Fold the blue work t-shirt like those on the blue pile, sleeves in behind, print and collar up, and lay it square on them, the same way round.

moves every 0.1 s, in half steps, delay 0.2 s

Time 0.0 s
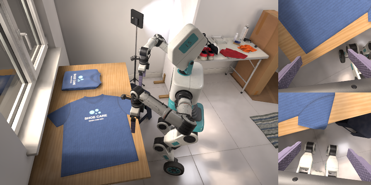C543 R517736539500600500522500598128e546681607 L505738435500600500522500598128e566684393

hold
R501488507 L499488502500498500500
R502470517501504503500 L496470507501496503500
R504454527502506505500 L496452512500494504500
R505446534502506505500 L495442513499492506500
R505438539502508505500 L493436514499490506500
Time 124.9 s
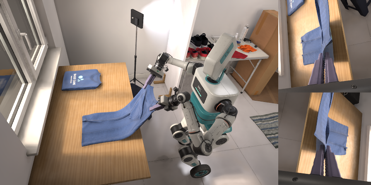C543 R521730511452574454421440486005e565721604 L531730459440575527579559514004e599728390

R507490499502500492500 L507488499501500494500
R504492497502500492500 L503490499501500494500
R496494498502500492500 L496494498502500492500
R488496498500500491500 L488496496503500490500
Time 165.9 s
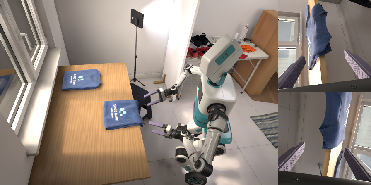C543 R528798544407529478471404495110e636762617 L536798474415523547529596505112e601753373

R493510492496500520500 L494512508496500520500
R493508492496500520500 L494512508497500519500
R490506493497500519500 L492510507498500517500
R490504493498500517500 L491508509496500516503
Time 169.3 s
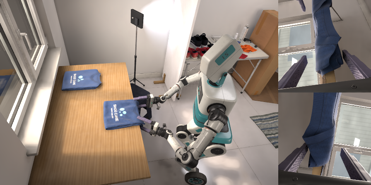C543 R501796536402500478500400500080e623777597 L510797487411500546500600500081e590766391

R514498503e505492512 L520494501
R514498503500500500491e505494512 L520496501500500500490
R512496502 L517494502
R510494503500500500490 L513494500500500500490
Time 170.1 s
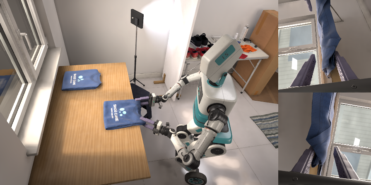C543 R505794537403500478500400499043e626775600 L516794488411500546500600500042e592766388

hold
L500498500
hold
hold
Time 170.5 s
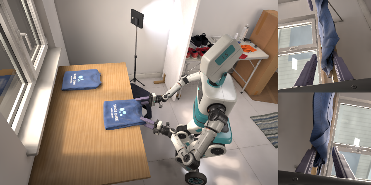C543 R506793537403500478500400500043e626775601 L516793488411500546500600500042e592766388

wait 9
R497498501500500500493 L498498499502502501493
R495498502500498500484 L497498501502502501484
R495498502 L496500500
R495500502500500500475 L493500501500500500475
R493504501 L493504501
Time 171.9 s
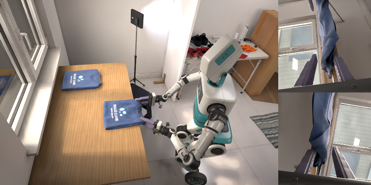C543 R505793537403500477500400499043e625775601 L515793488412499547499600500042e592766388

R496508500500500500474 L493506501500500500490
R498508499 L496508500500500500491
R500508500 L497508501500500500493
R500506500 L499508502500500500495
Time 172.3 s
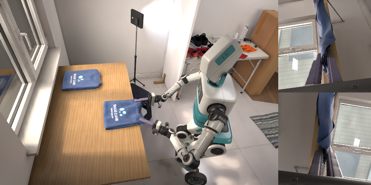C543 R504794537403500477500400499009e625775600 L514794488412499547499600500009e591766389

hold
hold
hold
hold
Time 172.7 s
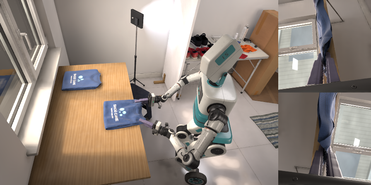C543 R504795537403500477500400500009e625776600 L514795488412499547499600500008e591766389

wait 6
L500500500
R498490499e498490499 L500490500e496484500
R500474500e498472499 L500474500e496468500
R500458500e499458502 L498456499e497458501
R500452500e499456502 L500450500e499454497
R500450500e499456502 L500450500e499456497
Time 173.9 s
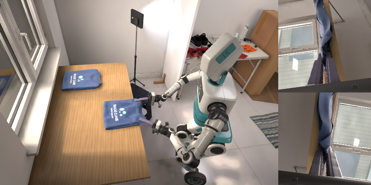C543 R504790537403500477500400500009e625770600 L514790488412499547499600500008e591761389

R500456500e499458502 L500456500e500458500
R500468500e500462496 L500470500e501464503
Re500478496 L500486500e501480503
hold
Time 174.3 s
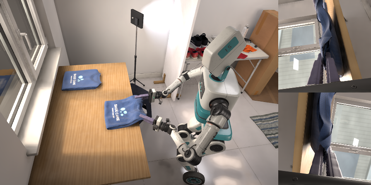C543 R504780537403500477500400499009e625761600 L514780488412499547499600500008e590751389

L500502500
hold
hold
R499486502500500496500 L498486499500500496500
R497474501500500491500 L496474498501500489500
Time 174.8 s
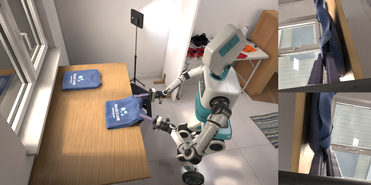C543 R504780537403500477500400500009e625760600 L514780488412499547499600500008e591751389

R496468500502500488500 L496468498502500488500
R496468500503500486500 L495466497503500486500
R494464499502500483500 L493462496504500484500
R493460501503500481500 L493458496504500484500
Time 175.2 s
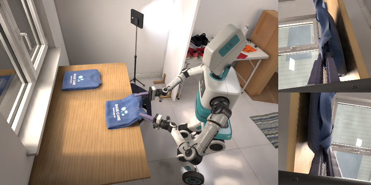C543 R503775538403507477493400499009e622755604 L513775488412506547507600501008e589746386

R491458500503500481500 L493456496503500481500
R489458499504500480500 L490454497504500480500
R489456499505500478500 L488452498504498480500
R488454501503500477500 L488452498502500479500
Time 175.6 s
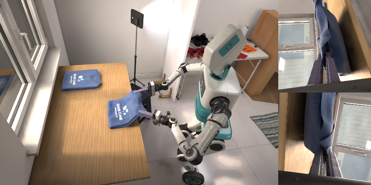C543 R501766537405520478480402497009e614742609 L512766487413516547520598504008e587739383

R487452500502500479500 L488450498502500479500
R485450499503500481500 L486448497504500480500
R481448497503500481500 L481448497503500481500e480448496
R476448499503500481500 L477448497505500482500e480448499
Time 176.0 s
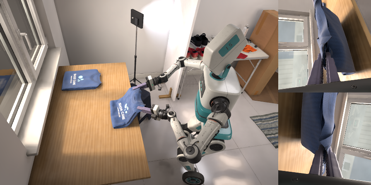C543 R498755537409535479466406494008e606728611 L509755486417528548535593506008e582729381

R474448498503500481500 L472450497505500482500
R474448498503500481500 L472450497503500481500
R474448498502502483500 L473448499503500481500
R474448498502502483500e474442477 L473448499503500481500
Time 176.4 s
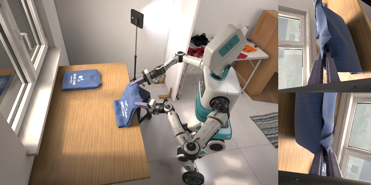C543 R493744537414548480453412491008e598714608 L503743486421538548547588508008e578719381

R476450499502500483500 L475448500502500483500
R478450502502500483500 L479448500504500484500
R482450504502500488500 L482450504504498488500
R486450506502500492500 L485450508502498492500
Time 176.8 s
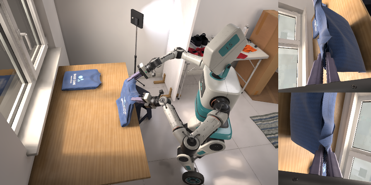C543 R488733537421558481442419490008e593703602 L498732486427547549558581510008e575710384

R485450510 L485452510501500494500
R485452515500500496500 L486454513501500494500
R485456515 L485456515
R486458518502500496500 L486458518502500496500
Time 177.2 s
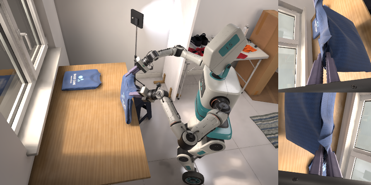C543 R484722539425563481438422489008e590697598 L494721488430551550563577511008e571705388

R488462519502500496500 L489462517502500496500
R491464518 L491464518
R492470516499502497500 L492468516501500498500
R493474512 L493472512502500496500
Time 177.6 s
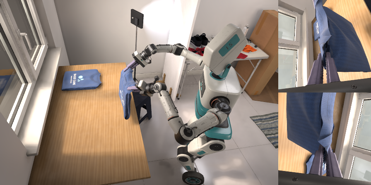C543 R481713542427565482436424488008e589692596 L491712491431552550565575511008e567701393

R496484507501500498500 L496484507
hold
hold
hold
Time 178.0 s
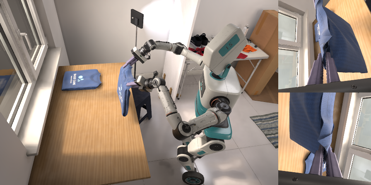C543 R480709544427566482435425489008e589690594 L490708494432553550566574512008e566699396

hold
hold
hold
hold
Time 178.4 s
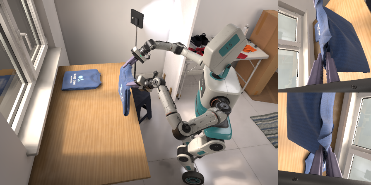C543 R480709544427566482435425489008e589690594 L490708494432553550566574512008e566699396

hold
hold
B503500498
R500500500501500498500 B513500492
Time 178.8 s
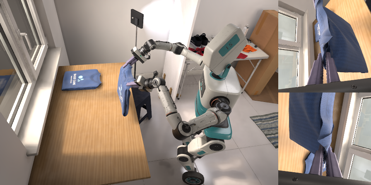C543 R480709545427566482435425489008e589690594 L490708494432553550566574512008e566699396

B527500482
L495504502499500497500 B542499473
R497504505 L495504504 B552498466
B555498463
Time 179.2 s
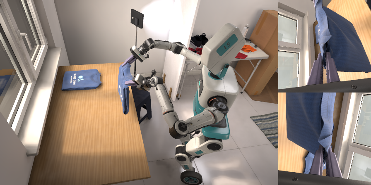C543 R475708552427566485434425491008e583690599 L483707501433552553566574510008e551699403

B553498465
B546499470
B534499478
B518500487
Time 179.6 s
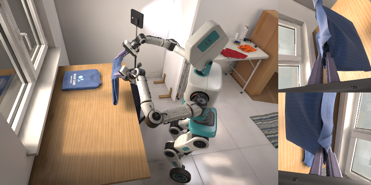C543 R459709577426567492433426498008e573690612 L462708526440553559567574502008e519699420

R505496496 L505496496 B508500497
B512500506
B526500512
B542501515
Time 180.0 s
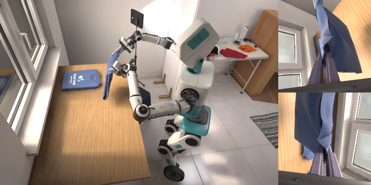C543 R454708585426567495433425500008e568690615 L455708533441553561567574500008e511699424

B553501518
B558501520
B558501521
R499498497 L501498498 B554501519
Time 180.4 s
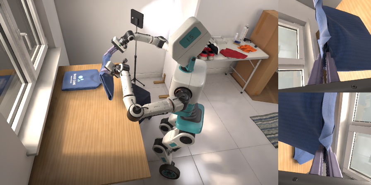C543 R432709583426567491433426497008e542690619 L436708531439553558567574503008e496699425

R500498500 L501498498 B545501516
B533500512
L504496500 B518500507
hold
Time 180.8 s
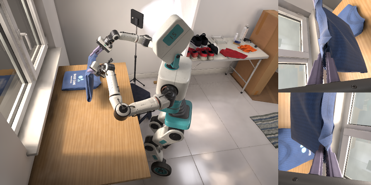C543 R407709580427567487433426493008e517690621 L413708528436553555567574507008e481699425

B500500500
B500500500
B503500501
L497502501500500500500 B504500501
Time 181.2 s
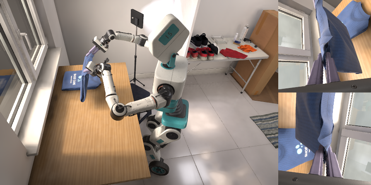C543 R404708579427567487434425492008e515690622 L411707527435553555567574508008e480699425

L500500500 B506500502
B506500502
B507500503
B508500503
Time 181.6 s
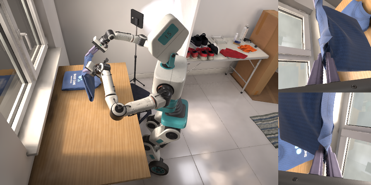C543 R402708579427567486434426492008e513690622 L409708527435553554567574508008e478699425

B509500503
B509500503
B509500503
B509500503
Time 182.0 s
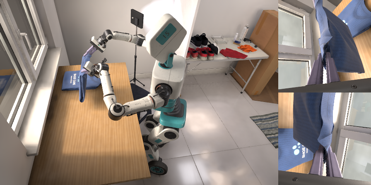C543 R398709578427567486434426492008e508690622 L405708527434553554567574508008e476699425

B510500504
B511500504
B511500504
B511500504
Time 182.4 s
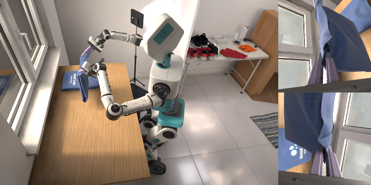C543 R393709577427567485434426491008e503690622 L401708526434553553566574509008e472699425

B510500504
B510500503
B510500503
B510500504
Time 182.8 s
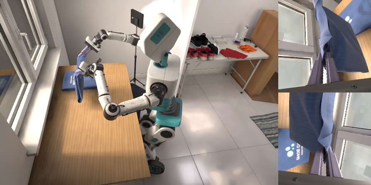C543 R388709576427567484434426490008e497690623 L397708525433553552566574510008e469699425

B510500504
B509500503
B508500503
B507500503
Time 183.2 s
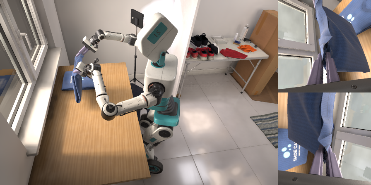C543 R383709575427567483434426489008e492690623 L392708524432553551566574511008e466699425

B507500502
B506500502
B505500502
B504500501
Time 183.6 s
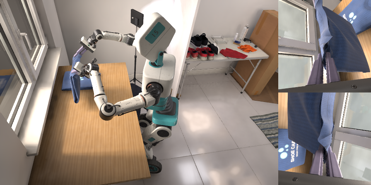C543 R380709574428567483434426489008e488690623 L389708523432553551566574511008e463699425

B503500501
B502500501
hold
hold
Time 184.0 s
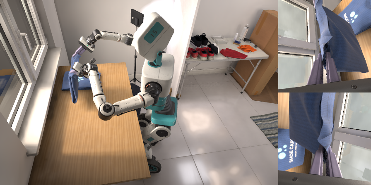C543 R378709574428567482434426489008e486690623 L387708523432553551566574511008e462699425

hold
B501500500
hold
B502500501
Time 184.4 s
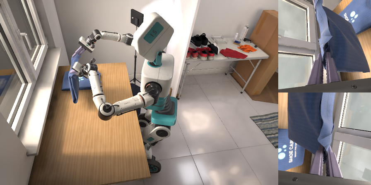C543 R378709574428567482434426489008e486690623 L387708523432553551566574511008e462699425

B502500501
B503500501
B503500501
B503500501
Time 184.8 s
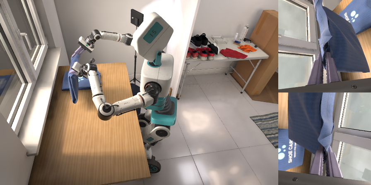C543 R376709574428567482434426488008e485690623 L386708523432553550566574512008e462699425

B503500501
B504500501
B504500502
B504500502
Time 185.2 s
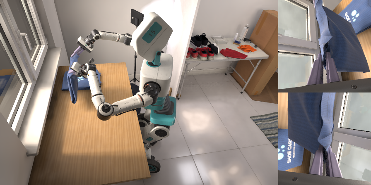C543 R375709573428567482434426488008e483690623 L385708522432553550566574512008e461699425

B504500502
B505500501
B505500501
B505500502
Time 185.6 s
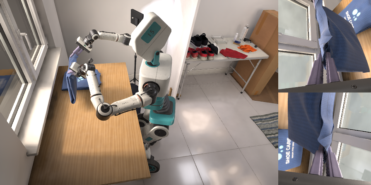C543 R373709573428567481434426488008e481690623 L383708522431553550566574512008e459699425

B505500502
B506500502
B506500502
B499500500
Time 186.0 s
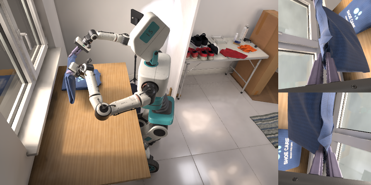C543 R370709572428567481434426487008e478690623 L380708521431553549566574513008e457699425

hold
B496500498
hold
hold
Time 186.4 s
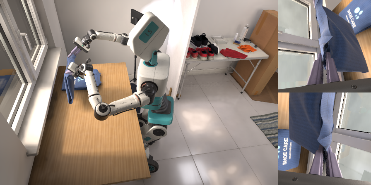C543 R370709572428567481434426488008e478690623 L380708521431553549566574512008e457699425

hold
hold
hold
hold
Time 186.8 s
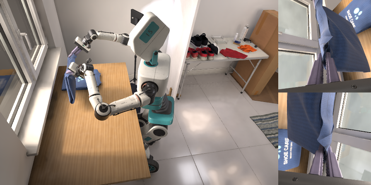C543 R370709573428567481434426488008e478690623 L381708522431553550566574512008e458699425

hold
hold
hold
hold
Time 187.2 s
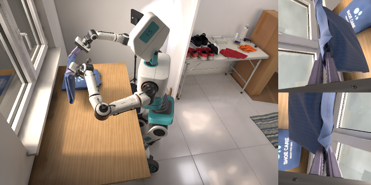C543 R370709572428567481434426488008e478690623 L381708522431553549566574512008e458699425

hold
hold
hold
hold
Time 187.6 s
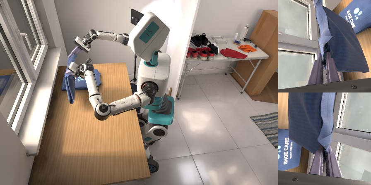C543 R370709572428567481434426488008e478690623 L381708522431553549566574512008e458699425

hold
R499500502 L499500502
R498500504 L498500504
R499500506499500502500 L499500506499500502500
